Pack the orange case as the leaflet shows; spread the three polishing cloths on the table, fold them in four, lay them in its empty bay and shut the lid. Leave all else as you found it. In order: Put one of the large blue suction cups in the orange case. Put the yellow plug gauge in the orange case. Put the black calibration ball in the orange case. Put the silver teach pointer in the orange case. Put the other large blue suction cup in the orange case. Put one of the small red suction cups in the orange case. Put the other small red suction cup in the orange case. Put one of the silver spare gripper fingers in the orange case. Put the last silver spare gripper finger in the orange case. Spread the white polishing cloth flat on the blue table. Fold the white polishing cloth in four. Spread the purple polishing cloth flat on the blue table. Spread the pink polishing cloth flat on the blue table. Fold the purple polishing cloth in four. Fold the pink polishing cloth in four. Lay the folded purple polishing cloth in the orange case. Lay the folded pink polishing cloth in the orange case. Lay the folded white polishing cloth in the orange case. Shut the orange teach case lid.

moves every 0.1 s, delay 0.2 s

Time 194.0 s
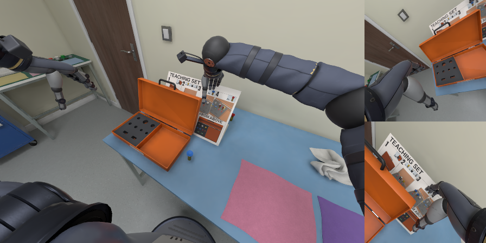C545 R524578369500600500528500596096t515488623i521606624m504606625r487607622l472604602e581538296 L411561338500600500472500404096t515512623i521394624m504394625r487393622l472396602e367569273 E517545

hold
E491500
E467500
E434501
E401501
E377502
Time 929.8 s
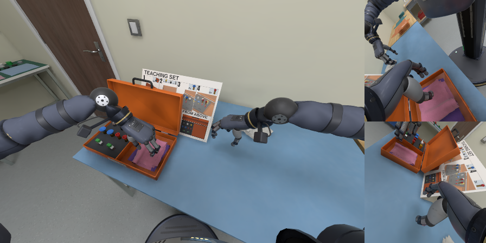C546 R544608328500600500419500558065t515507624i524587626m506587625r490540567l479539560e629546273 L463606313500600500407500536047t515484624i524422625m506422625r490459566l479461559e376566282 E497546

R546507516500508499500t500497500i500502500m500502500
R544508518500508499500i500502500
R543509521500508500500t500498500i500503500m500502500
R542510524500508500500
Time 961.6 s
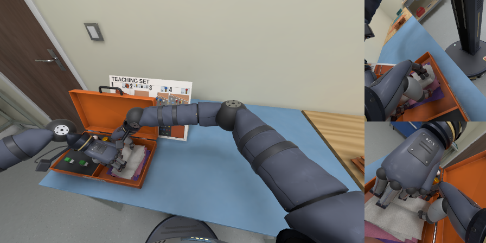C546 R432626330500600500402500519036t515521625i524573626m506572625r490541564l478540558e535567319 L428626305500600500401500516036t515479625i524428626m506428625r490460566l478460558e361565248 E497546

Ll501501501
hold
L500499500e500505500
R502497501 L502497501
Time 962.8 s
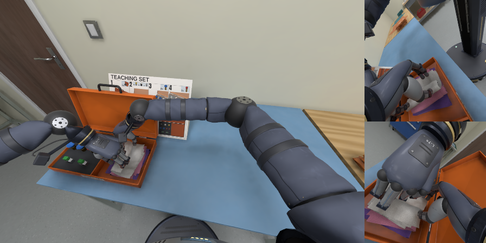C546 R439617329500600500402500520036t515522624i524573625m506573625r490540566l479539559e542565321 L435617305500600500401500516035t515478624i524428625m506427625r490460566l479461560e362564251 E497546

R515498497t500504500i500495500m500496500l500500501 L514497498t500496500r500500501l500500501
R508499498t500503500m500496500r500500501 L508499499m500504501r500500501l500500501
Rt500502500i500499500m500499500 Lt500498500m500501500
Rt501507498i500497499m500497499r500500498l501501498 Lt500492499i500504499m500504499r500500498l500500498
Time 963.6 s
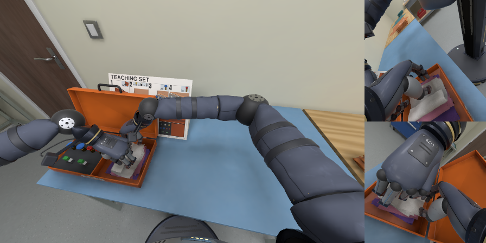C546 R446615328500600499402500520022t516529624i524566625m506566625r490540565l479539559e550564322 L442615304500600500401500516019t515469624i524436625m506435625r490460565l479461559e363566256 E497546

R495501499501500502500t500493500i500506500m500505500r500500501 L495501499501500502500t500508501i500493501m500492501r500500501
R495501500500500502500 L495501500500500502500t500507501i500495501m500494501
R496501501500500502500t500493501i500505501m500506501 L495501501500500502500t500508500i500493500m500493500
R496501501500500502500i500504500 L495501501500500502500t500504500i500497500m500497500
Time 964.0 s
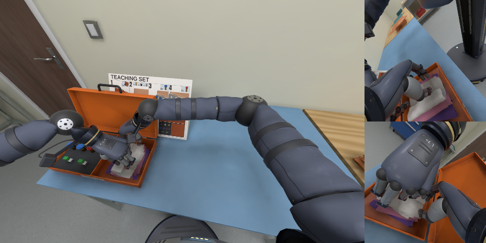C546 R444616328498600501402498520031t515524624i524570625m506570625r490540566l479539560e549564322 L440616303498600500401498516029t515475624i524431625m506431625r490460566l479461560e363565255 E497546

R495501501501500502500t500494500i500505500m500506500 L495501501501500502500t500506500i500494500m500494500
R495501501501500502500t500497500i500503500m500503500 L496501501501500502500t500503500i500497500m500497500
R496501501t500494500i500506500m500505500 L496500500500500502500t500506500i500493500m500494500
R496500501500500502500t500497500i500503500m500503500 L496500500500500502500t500503500i500497500m500497500
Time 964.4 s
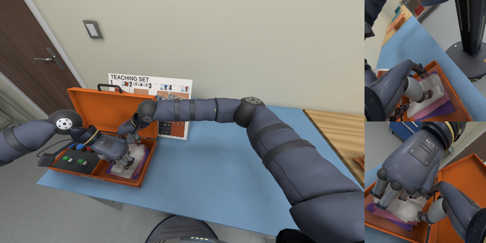C546 R442616328495600501402495519043t515518624i524576625m506576625r490540566l479539560e548566321 L438616304496600501401495516041t515481624i524425626m506425625r490460566l479461560e362565254 E497546

R495500501500500502500t500494500i500506500m500506500 L495501501500500502500t500507500i500494500m500494500
R495501500500500502500t500497500i500503500m500503500 L495501501500500502500t500503500i500497500m500497500
R495501500501500502500t500494500i500506500m500506500 L495501501500500502500t500507500i500493500m500494500
R496501500501500502500t500497500i500503500m500503500 L495501501501500502500t500503500i500497500m500497500
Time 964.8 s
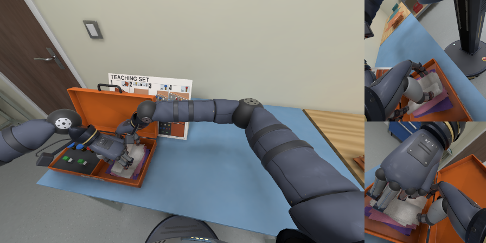C546 R440616329492600501402492520054t515513624i524581625m506581625r490540566l479539560e547567321 L436617304493600501402493516053t515487624i524419626m506419625r490460566l479461560e362565254 E497546

R496501501500500502500t500493500i500506500m500506500 L496501501501500502500t500507500i500494500m500493500
R496501501500500502500t500496500i500503500m500503500 L496501500500500502500t500503500i500497500m500497500
R495501501500500502500t500493500i500506500m500506500 L496501500500500502500t500507500i500494500m500493500
R495501501500500502500t500496500m500504500 L495501501500500502500t500504500i500497500m500497500
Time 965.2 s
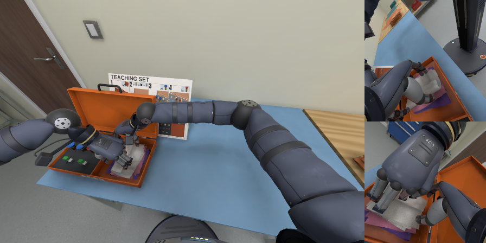C546 R438617329490599502402489519065t515507625i524587626m506587625r490540566l479539560e547568321 L434617304490599502402490516065t515493624i524413626m506413625r490460566l479461560e362565254 E497546

R495501501501500502500t500494500i500506500m500506500 L495500501501500502500t500507500i500494500m500494500
R496501500501500502500 L495501501501500502500t500504500i500496500
R496506500501500503500t500496500i500504500m500504500e501504499 L496506500500501503500t500504500i500495500m500495500
R496512501500500504500e500506499 L496512500500501504500
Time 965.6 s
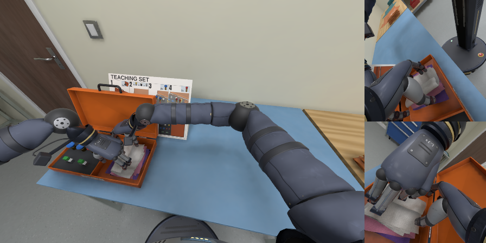C546 R436617329487599503403486519078t515500625i524593626m506593625r490540566l479539560e546569321 L432617305487599502402487516077t515499624i524407626m506407625r490460566l479461560e362564253 E497546

R497514501500500503500e500510498 L497514501
R497514501e498510498 L497514501
R496512500 L496512500
R496510500 L496510500
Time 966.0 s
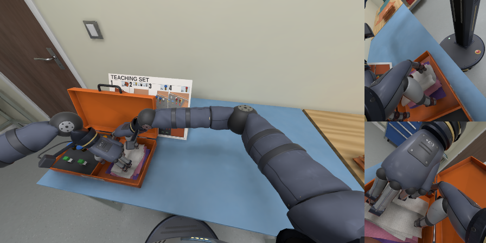C546 R434622329483598503403482519083t515498625i524596626m507596625r490540566l479539560e545573320 L430622305483599502403483517083t515502624i524404626m507404625r490460566l479461560e362565253 E497546

R495506500 L495506501
R494504501 L494504501i500499500
R494502501t500505501i500498500m500498500r500500499l500500499 L494502501t501495501i500501500m500503500r500500499l500500499
R494500501t500503500i500497500m500497500 L494501501t500497500i500502500r499500500l501500500
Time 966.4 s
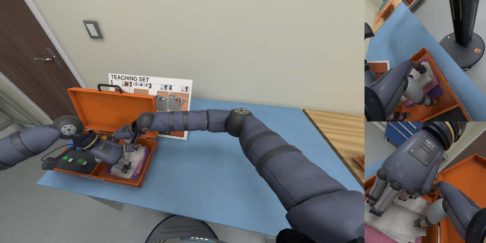C546 R432626330483598503403482519083t515498625i524596626m507596625r490540566l479539560e544575319 L428626305483599503403483517083t515502624i524404626m507404625r490460566l479461560e362566253 E497546

R494500501i500499500m500499500 L494500501t500497500i500501500m500501500r500500499
R495500501t500506501i500497501m500497500r500500498l501501498 L495499501t500493500i500503500m500503500r500500498l500500499
R495499501t500499500i500501500m500499500r500500501l501500500 L495499500t500499500i500504500r500500501l500500501
R496499501t500503500i500498500m500497500r500501500 L496499500t500498500m500505500r500500501l500500501
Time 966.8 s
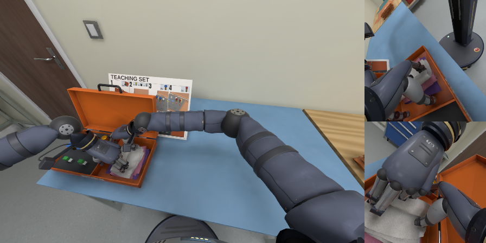C546 R429626330483598503403482519078t515501625i524594626m506594625r490540565l478539559e541575319 L425626306483599503403483517078t515498625i524405626m506406625r490460566l479461559e362565251 E497546

R496498500t500498499i500500499m500497500r500500501 L496499501i500504500l500500501
R496498500t500501500i500497500m500495500l500500501 L496498501t500497500i500501500m500501500l500500499
R497498501500500501500t500502500i500496500m500496500 L497498501500499501500t500499500i500502500m500503500l500500499
R498499501501500502500t500503500i500495500 L498498501501499502500t500499500m500502500
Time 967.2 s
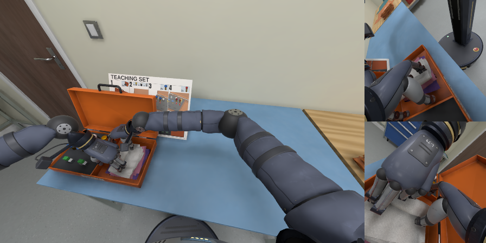C546 R427626330483598503403482519074t515502625i524592625m506590625r490540566l479539559e539575319 L423626306483599503403483517070t515495625i524410626m506410625r490460566l479461560e361565250 E497546

Lt500493500i500504500m500505500r500500498l501500499
Rt500503500i500498500 Lt500501500i500499500m500501500r500499500l501500500
Rt500501500m500498500 Lt500495500i500502500m500503500r500500499
Rt500506500i500497500m500495499r500500498l500500498 Lt500502500m500499500r500500501l500500501
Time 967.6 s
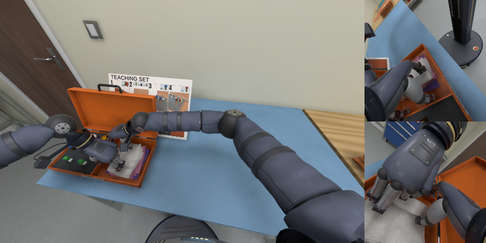C546 R426625331481598504404481519067t515505625i524587625m506587625r490540566l479539560e538576318 L422625306482598503403481516063t515491625i524412626m506414625r490460565l479461559e361565250 E497546

Rt500501500i500499500m500499500r500500501l500500499
Rt500506500i500496500m500497500r500500499 Lm500499500
Rt500499500i500501500m500503501r500500501l500500501
R500499500t500501500i500499500m500499500 Lt500498500i500502500m500502500
R498498501499501500500m500501500 L498498500t500497500r500500499
R495496501t500503500i500497500m500497500 L497496500499501501500t500498500i500502500m500503500r499500500
